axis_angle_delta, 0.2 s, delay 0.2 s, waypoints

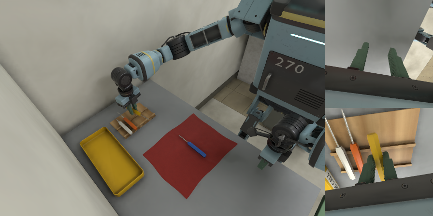R 496 -532 59, -2 9 -100, -99 -10 1, 17. L 338 59 90, 0 0 -100, -100 3 0, 40. Base. Camera 806 45 772, -44 -50 -74, -71 71 -6

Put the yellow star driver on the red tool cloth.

right position: -1.4 4.5 0.9; rotation: 0.71 0.20 0.67 2.1; gripper: 0.0
left position: -0.1 0.1 0.0
base: 0.0 0.0 0.0
